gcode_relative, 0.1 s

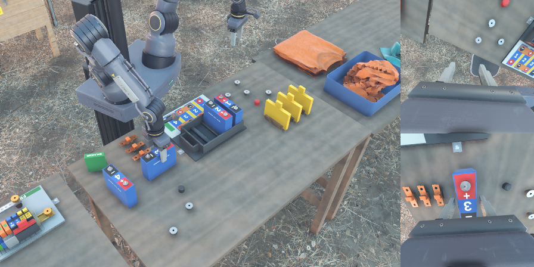R 379 -342 96, 0 0 -100, 95 -33 0, 58. L 371 330 217, 0 0 -100, 0 -100 0, 58. Base. Camera 994 -1105 1213, -34 60 -72, 87 49 0

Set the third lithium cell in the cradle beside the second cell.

T1 G91 G1 X-0.2 Y0.3 Z0.0 A0.0 B0.0 C0.0 S17.9
